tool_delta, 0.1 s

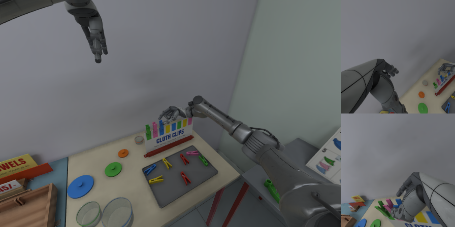R -46 494 667, -79 44 -42, -47 -1 88, 20, tips 15 26 134, 17 76 135, 7 47 80, -11 43 71. L -221 98 489, 0 100 0, 33 0 -95, 104, tips 9 10 133, 25 -112 135, 7 -113 135, -11 -113 131. Base. Camera 736, 0 56 83, 100 0 0

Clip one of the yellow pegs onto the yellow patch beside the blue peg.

R524483494499497501501t500500500i500500500m500500501r500500500 L500500500500500500500 B500500500
